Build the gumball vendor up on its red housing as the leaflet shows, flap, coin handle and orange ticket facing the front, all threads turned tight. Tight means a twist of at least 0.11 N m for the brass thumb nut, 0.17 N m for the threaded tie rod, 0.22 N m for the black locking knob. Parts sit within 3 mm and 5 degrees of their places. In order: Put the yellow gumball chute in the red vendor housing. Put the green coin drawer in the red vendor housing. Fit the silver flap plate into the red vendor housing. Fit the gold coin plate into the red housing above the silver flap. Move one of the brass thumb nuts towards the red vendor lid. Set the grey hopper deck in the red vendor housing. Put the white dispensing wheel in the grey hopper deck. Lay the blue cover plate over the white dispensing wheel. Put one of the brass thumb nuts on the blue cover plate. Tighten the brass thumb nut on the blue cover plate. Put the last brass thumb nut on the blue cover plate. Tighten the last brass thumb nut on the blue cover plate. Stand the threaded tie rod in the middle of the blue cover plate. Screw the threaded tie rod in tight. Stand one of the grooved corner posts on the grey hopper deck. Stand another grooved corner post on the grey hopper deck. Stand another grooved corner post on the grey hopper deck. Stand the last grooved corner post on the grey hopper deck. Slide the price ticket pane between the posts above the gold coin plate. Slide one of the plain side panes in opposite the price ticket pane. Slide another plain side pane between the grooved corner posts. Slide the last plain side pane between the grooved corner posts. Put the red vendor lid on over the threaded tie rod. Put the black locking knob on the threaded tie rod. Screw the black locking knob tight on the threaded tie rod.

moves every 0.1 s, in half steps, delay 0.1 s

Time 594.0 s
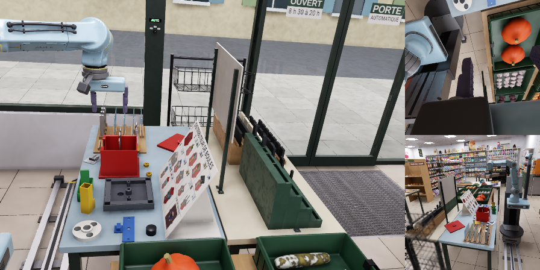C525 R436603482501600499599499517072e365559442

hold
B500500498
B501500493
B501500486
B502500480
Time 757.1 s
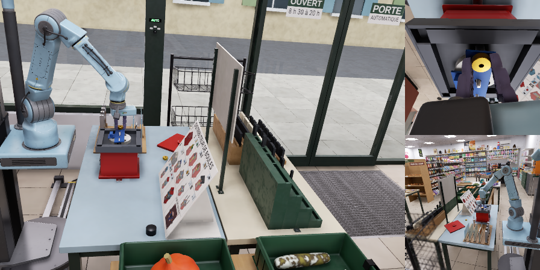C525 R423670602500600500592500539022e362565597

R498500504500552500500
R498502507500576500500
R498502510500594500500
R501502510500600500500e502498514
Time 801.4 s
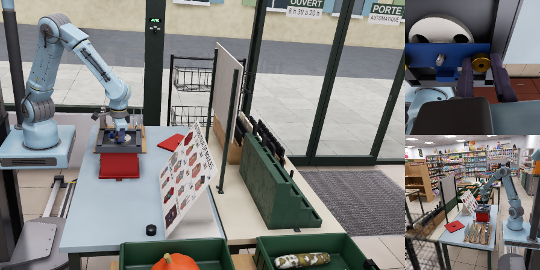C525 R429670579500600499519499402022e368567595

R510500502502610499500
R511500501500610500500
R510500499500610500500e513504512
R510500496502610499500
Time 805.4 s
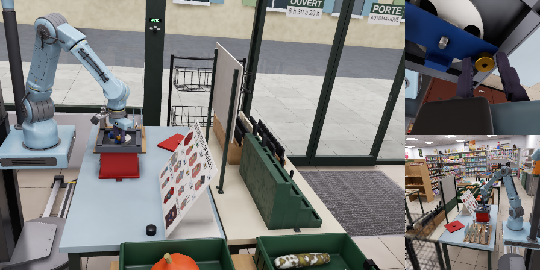C525 R427670578500600500588500453030e364567590

R496500490500416500500e489506472
R499500493500440500500
R503500495500470500500
R507500499500492500470
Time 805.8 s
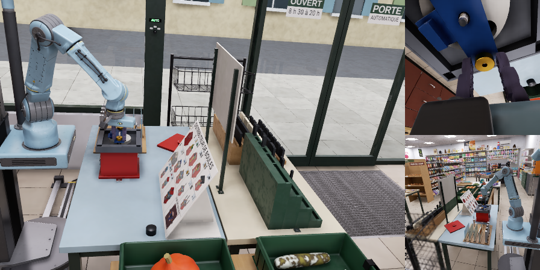C525 R426670577500600499600500497030e363568586

hold
hold
hold
hold
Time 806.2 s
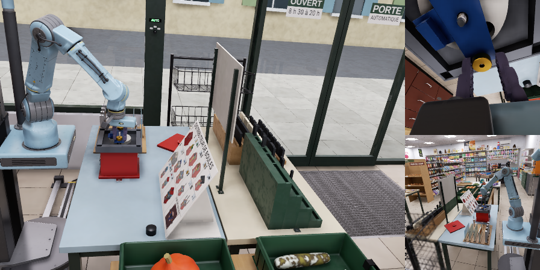C525 R427670577500600500600500498023e363569585

hold
hold
hold
R498500501500522500500
R498500504500550500500
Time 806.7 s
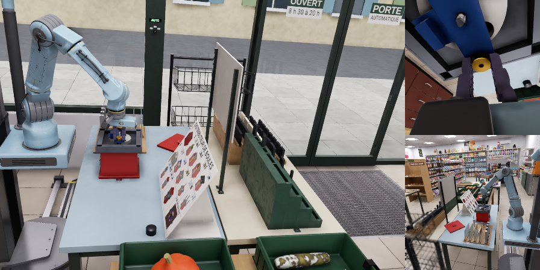C525 R427670577500600500600500496022e364568586

R499500508500578500500
R501500510500598500500
R504500510500608500500
R505500509500610500500
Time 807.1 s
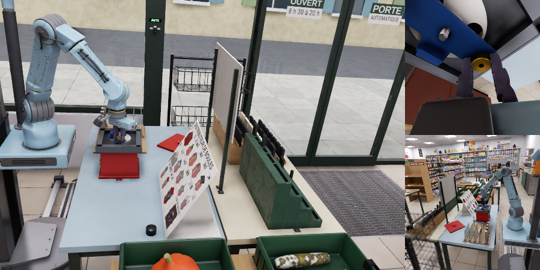C525 R428670578500600500579500439022e366568591

R507500508500610500500
R508500506500608500500
R510500505500610500500
R510500502502610499500
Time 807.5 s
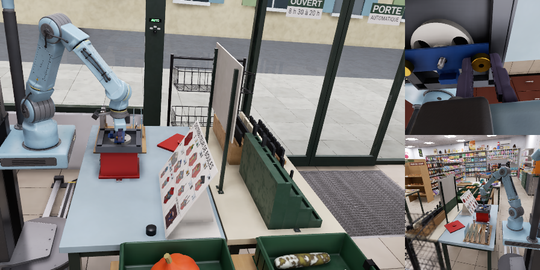C525 R430670579501600499509499400022e369567596

R510500499502608499500
R509500498500610500500
R509500495500610500500e512504511
R508500493502614499500
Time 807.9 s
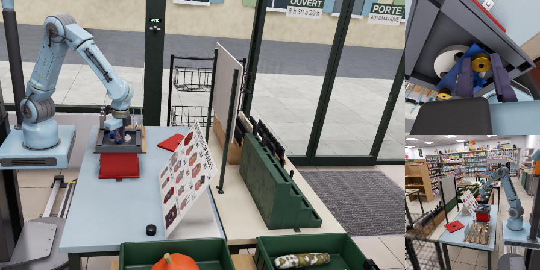C525 R432670578501600499434500425022e371568599

R506500492502614499500
R503500492502612499500
R502500490502614499500
R499500490502614499500
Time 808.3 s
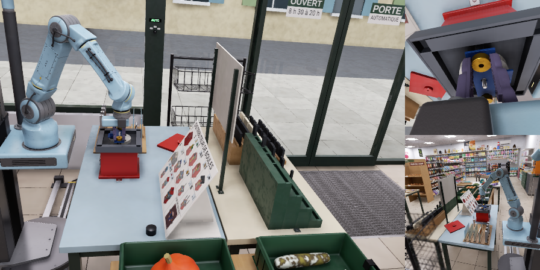C525 R433670577501600498400501490022e373568602

R498500491502614499500
R495500491502612499500
R493500492502612499500
R492500494502612499500
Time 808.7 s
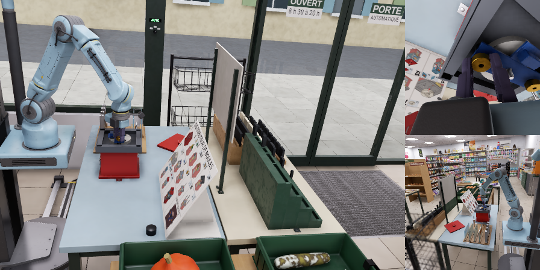C525 R432670574500600499435501576022e376569608

R493500495502600499500
R495500497500578500500
R497500497500548500510
R499500496500522500508
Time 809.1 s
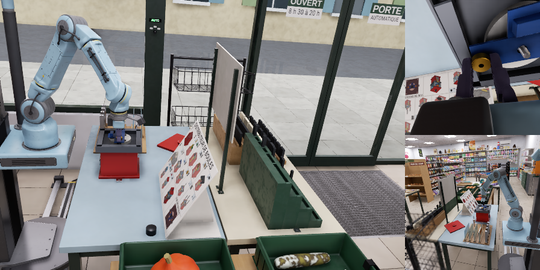C525 R430670574500600499497501600022e378569612

R502500493499492498500e498498489
R505502496500464500500
R507500499500434500500
R512500505500408500500
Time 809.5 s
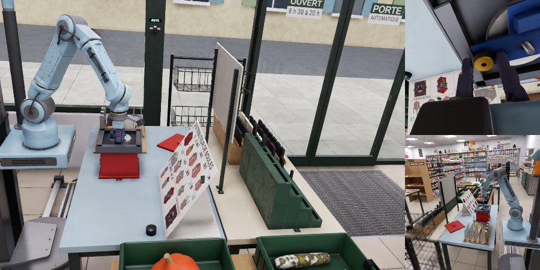C525 R431670573500600499483501599030e377569609

R512498508500394500500
R511500509500386500500
R508500512500388500500
R506500513500388500500
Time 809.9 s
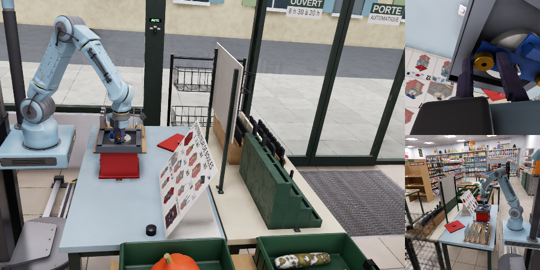C525 R433670574501600499417501556030e376569605

R503500516500386500500
R500500516500388500500
R496500514497386500500
R495500512497386500500e483498478
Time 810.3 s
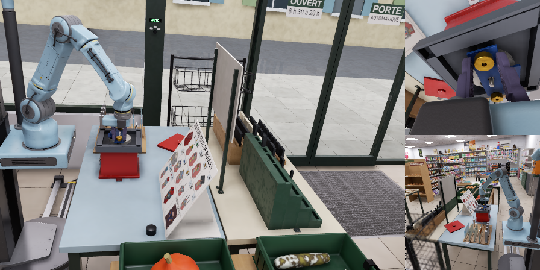C525 R434670578501600499403501474030e373568601

R492500512500388500500
R488500508500386500500
R485500507500388500500
R485500505500390500500
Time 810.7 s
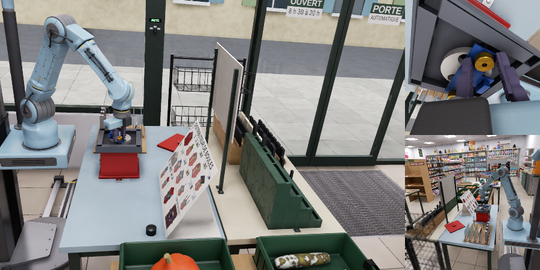C525 R432670580501600500457500410030e370568597

R487500501500394500500
R486500499498392501500
R486500496499392498500
R488500492499392498500
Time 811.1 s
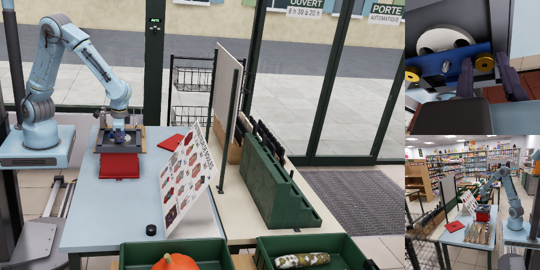C525 R429671580500600500526500403030e367567594

R489500491500392500500
R491500489500392500500
R494500487500398500500e488506468
R496500490500416500500
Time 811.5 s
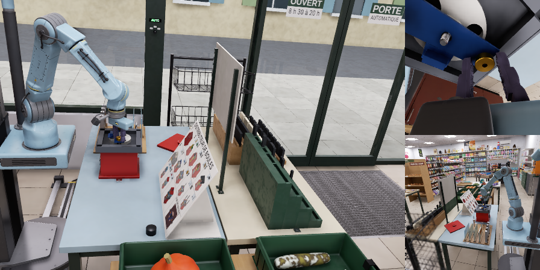C525 R426670578501600500592499461030e364568588

R501500492500438500500
R503500497500468500500
R504500499500492500470
hold
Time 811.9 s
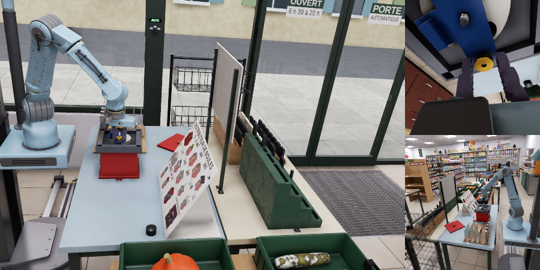C525 R427670577500600500600500499030e363568585

R502500499
hold
R497500500500500500500
hold
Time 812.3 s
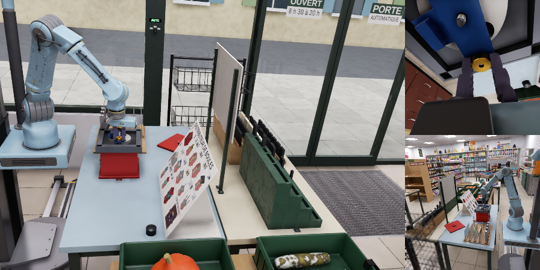C525 R427670577501600500600499498022e363569585

hold
R498500501500524500500
R498500504500550500500
R499500508500576500500
R501500510501598502500
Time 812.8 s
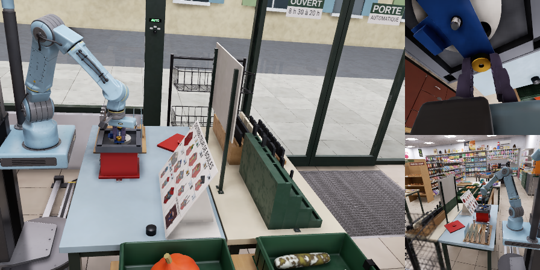C525 R427670577501600500597499475022e364568588

R504500510501608502500
R505500509501608502500
R507500508500608500500
R508500506501608502500
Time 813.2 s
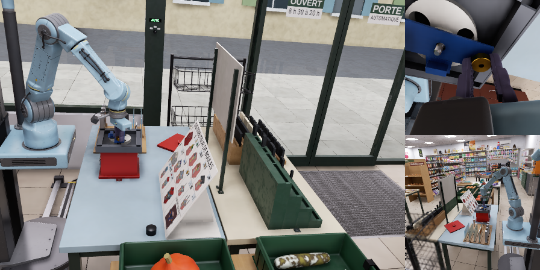C525 R429670579501600500550499413022e367567593

R508500503501608502500
R510500502500610500500
R508500501500608500500e513502512
R509500498500608500500
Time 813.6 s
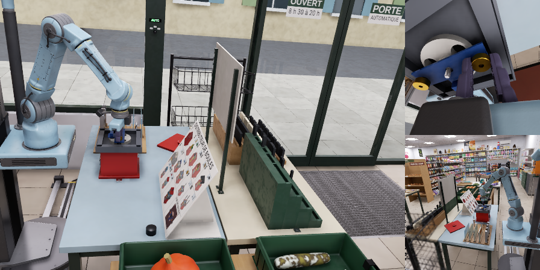C525 R431670579501600499473499404022e370568597

R507500496503610500500
R506500495502608499500
R505500493500608500500
R505500493500608500500
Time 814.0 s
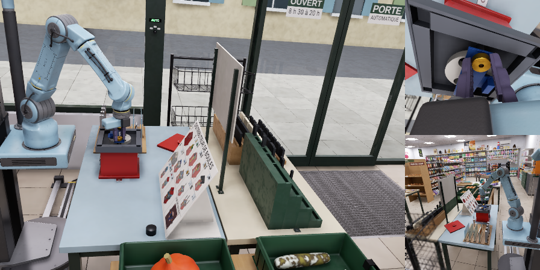C525 R432670578501600499412500453022e373568601

R503500492502608499500
R501500492502608499500
R499500490502608499500
R498500491502604499500
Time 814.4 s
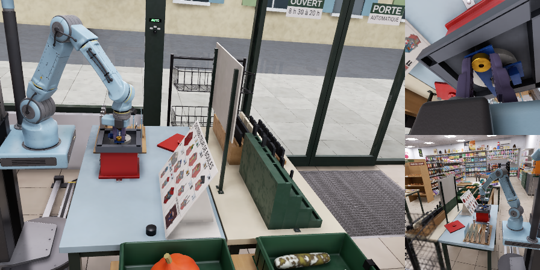C525 R433670576501600499402501521022e375568604

R498500494502584499500
R499500496500560500510
R502500496500532500508
R505500496502508499500
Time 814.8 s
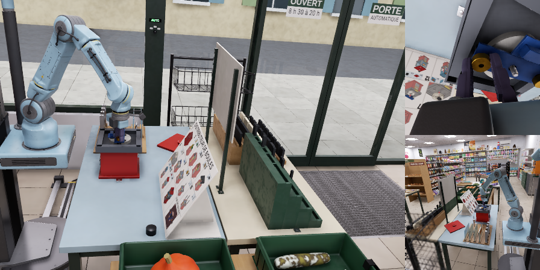C525 R432670574500600498436501577026e377569608

R503500497502480499500e497500487
R504500502500454500500
R507500508500428500500
R506500513500406500500
